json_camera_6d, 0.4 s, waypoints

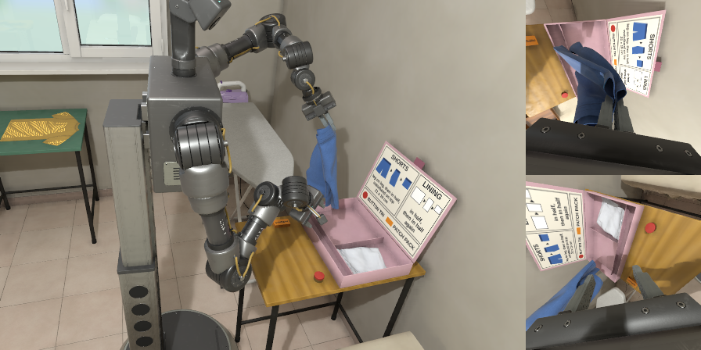R 169 130 1239, 38 39 83, -56 82 -13, 67. L 245 -168 1363, 53 75 39, 84 -42 -34, 6. Base. Camera 1049, 9 -84 -53
{"right": {"position": [0.169, 0.130, 1.239], "rotation": [0.736, 0.415, -0.534, -0.557, 0.820, -0.132], "gripper": 0.067}, "left": {"position": [0.245, -0.168, 1.363], "rotation": [0.094, -0.507, 0.857, 0.841, -0.420, -0.340], "gripper": 0.006}, "base": [0.000, 0.000, 0.000]}

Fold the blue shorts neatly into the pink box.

{"right": {"position": [0.169, 0.130, 1.239], "rotation": [0.737, 0.415, -0.534, -0.557, 0.820, -0.132], "gripper": 0.067}, "left": {"position": [0.251, -0.159, 1.372], "rotation": [-0.129, -0.528, 0.839, 0.848, -0.498, -0.183], "gripper": 0.004}, "base": [0.000, 0.000, 0.000]}
